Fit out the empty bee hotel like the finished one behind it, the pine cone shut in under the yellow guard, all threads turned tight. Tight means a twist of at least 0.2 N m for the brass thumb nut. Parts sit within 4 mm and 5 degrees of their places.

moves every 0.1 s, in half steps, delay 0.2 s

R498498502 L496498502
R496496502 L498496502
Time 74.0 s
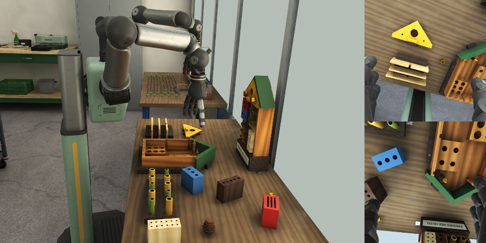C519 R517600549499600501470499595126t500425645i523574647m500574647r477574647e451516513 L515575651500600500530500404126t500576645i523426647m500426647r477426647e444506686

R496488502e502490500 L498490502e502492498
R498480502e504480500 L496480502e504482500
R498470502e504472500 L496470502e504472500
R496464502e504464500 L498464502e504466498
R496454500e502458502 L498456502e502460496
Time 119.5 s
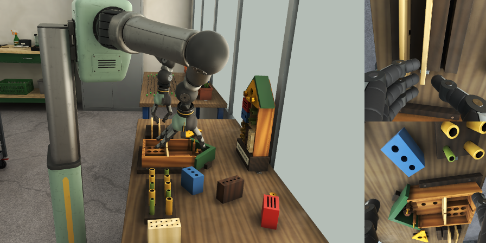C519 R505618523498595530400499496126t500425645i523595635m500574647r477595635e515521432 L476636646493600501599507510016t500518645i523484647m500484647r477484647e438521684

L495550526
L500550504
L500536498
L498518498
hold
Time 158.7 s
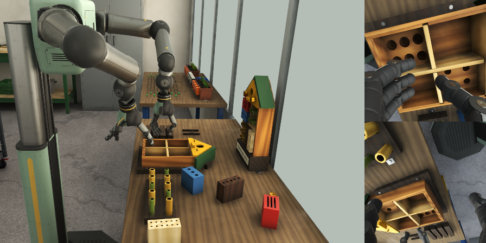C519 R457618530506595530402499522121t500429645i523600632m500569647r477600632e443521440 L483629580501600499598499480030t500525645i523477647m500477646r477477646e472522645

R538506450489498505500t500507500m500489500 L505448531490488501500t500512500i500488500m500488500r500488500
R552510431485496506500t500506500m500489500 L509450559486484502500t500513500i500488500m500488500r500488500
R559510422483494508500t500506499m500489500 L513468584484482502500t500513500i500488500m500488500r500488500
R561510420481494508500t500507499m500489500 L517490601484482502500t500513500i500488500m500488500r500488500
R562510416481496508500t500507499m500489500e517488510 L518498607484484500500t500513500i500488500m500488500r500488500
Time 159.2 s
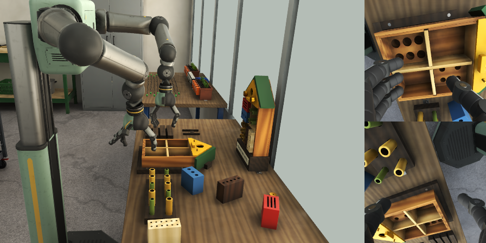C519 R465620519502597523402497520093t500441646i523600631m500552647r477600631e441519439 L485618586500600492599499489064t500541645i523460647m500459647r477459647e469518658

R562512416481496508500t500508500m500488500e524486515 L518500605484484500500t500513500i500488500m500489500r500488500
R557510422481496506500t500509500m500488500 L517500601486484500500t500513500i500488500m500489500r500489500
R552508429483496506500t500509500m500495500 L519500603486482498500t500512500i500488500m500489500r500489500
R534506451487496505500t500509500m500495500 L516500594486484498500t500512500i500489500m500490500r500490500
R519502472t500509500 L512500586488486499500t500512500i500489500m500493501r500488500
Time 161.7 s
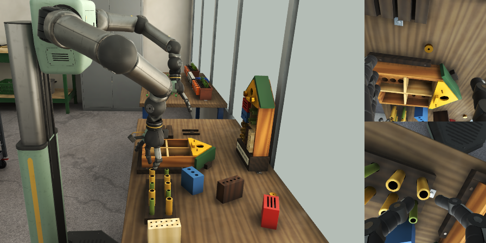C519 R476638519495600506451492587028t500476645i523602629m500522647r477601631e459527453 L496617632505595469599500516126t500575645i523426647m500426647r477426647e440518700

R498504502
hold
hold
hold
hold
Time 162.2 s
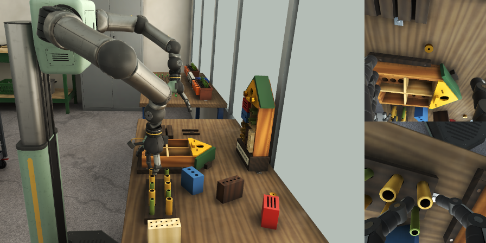C519 R476643519496600507453492588029t500476645i523603629m500522647r477601631e459530454 L496617632505595469599500516126t500575645i523426647m500426647r477426647e440518700

R498498498
L498498498
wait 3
Rt500503500m500496500r500502498
R498498500500498500500t500507500m500493500
Rt500510500m500490500
Rt500505500m500495500
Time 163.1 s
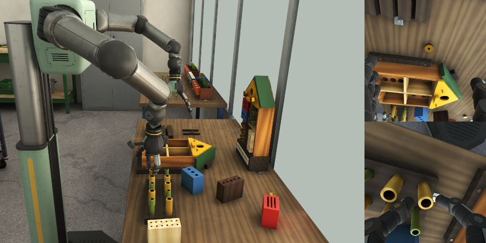C519 R476643519496600507453492588028t500476645i523603629m500522647r477601631e459530454 L496617632505595469599500516126t500575645i523426647m500426647r477426647e440518699

Rt500501500m500497499
R498496500t500504498i500497503m500490496r500501499
R498480500t500508496i500495504m500484493r500497502
R498456502t500511496i500494505m500483493r500494505
R497430508500502500500i500494505m500483493r500493505
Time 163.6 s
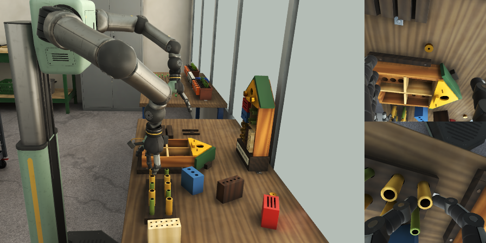C519 R476643518496600507453492588018t500480645i523602629m500517647r477600631e459530454 L496617632505595469599500516126t500575645i523426647m500426647r477426647e440518699

R498418520t500511496i500494505r500495503
R500436554i500493505r500496503e536472534
R502466589i500493504r500494504
R504484609i500493504r500493504
R504490611i500493504r500497502
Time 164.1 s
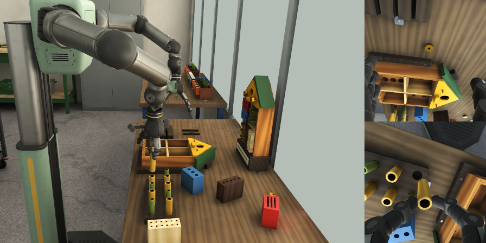C519 R476627524496600507453492588017t500481645i523593637m500516646r477591638e461523454 L495617632505595469599500516126t500575645i523426647m500426647r477426647e440518699

R502490611i500493504r500498501
R500488609i500493504r500498501e549504602
R500490607i500493503r500499501e542500607
R502490607r500498501 L496498500
R502490607r500499500
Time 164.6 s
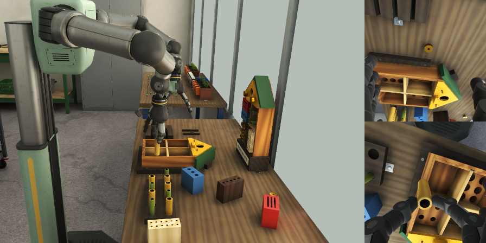C519 R478624553496600507453492588017t500481645i523583643m500516646r477585642e477525480 L496618632505595469599500516126t500575645i523426647m500426647r477426647e440518699

R502490607r500502499
R502490607r500499500
R501496601
R500526568r500500499
R498556534r500498501e493530544
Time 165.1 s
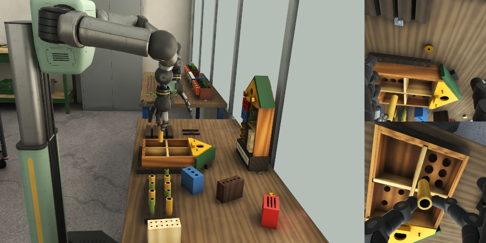C519 R480621583496600507453492588017t500481645i523577645m500516646r477585642e484526508 L496618632505595469599500516126t500575645i523426647m500426647r477426647e440518700

R499558508r500496502
R500544498
R498524496
hold
hold
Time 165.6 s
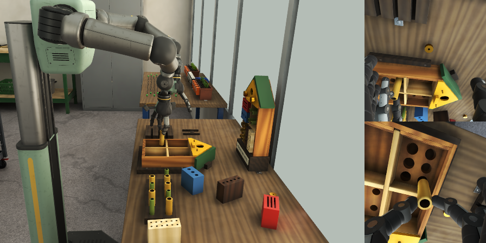C519 R480632593496600507453492588017t500481645i523578645m500516646r477580645e483532520 L496618632505595469599500516126t500575645i523426647m500426647r477426647e440518699

hold
hold
hold
R498498496
R499498494
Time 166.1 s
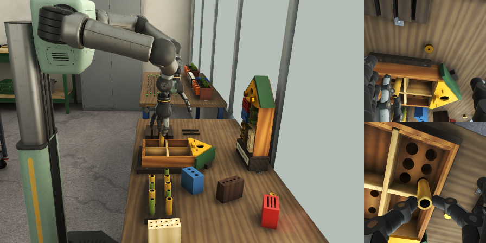C519 R480633593496600507453492588017t500481645i523578645m500516646r477579645e483533520 L496618633505595469599500516126t500575645i523426647m500426647r477426647e440518700

R498498496
hold
hold
R498500500498500498500
R496504502496500496500
R496506504496500498500
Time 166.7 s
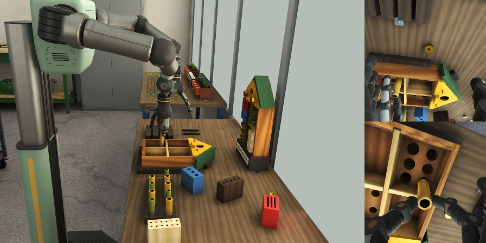C519 R480633593496600507453492588017t500481645i523578645m500516646r477579645e483533519 L496618632505595469599500516126t500575645i523426647m500426647r477426647e440518700

R498508502
R498508498
R498508498500500498500
R498508498
R498510498
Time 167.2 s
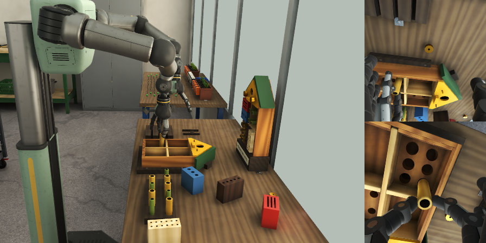C519 R480635594498600505453495588017t500481645i523578645m500516646r477579645e482534522 L496618633505595469599500516126t500575645i523426647m500426647r477426647e440518700

R498510498
R498510498
R498510498
R496508496
R498508496
